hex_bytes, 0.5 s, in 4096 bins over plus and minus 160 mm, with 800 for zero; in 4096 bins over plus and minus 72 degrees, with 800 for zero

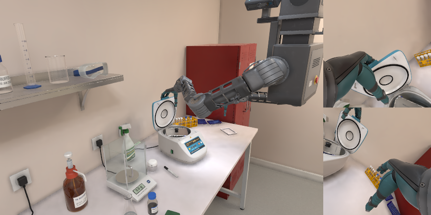R 424 552 1584, -31 93 21, -76 -38 53, 96, tips 15 -12 123, 24 106 124, 6 106 125, -10 40 66. L 46 436 1486, -18 97 18, 66 25 -71, 96, tips 15 12 123, 21 -109 123, 4 -108 125, -12 -107 121. Base. Camera 798, -1 31 95, 100 3 0

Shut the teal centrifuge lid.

800800800800800800000800800800800800800800800800800800800815C9280A8328087FD00080080080080181A7FE8008157FA7F280480A800800800
